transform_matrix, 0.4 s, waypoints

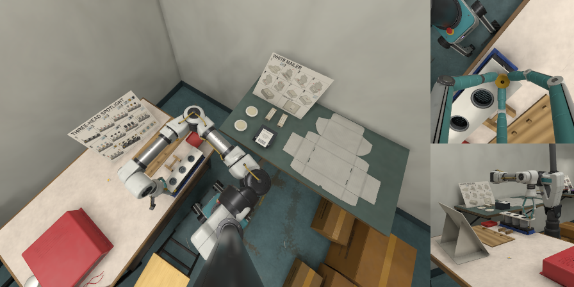R 362 127 129, 0 0 -100, 93 37 0, 19, tips 0 -15 199, 14 8 199, -14 7 199. Base. Camera 131 -42 988, 25 -25 -93, -70 -71 0
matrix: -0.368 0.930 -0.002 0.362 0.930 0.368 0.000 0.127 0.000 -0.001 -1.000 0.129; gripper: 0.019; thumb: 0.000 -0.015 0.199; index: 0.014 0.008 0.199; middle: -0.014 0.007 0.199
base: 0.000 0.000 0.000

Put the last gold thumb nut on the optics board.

matrix: -0.986 0.166 -0.003 0.363 0.166 0.986 0.001 0.128 0.003 0.000 -1.000 0.132; gripper: 0.004; thumb: 0.000 0.002 0.194; index: -0.004 -0.002 0.191; middle: 0.009 -0.003 0.190
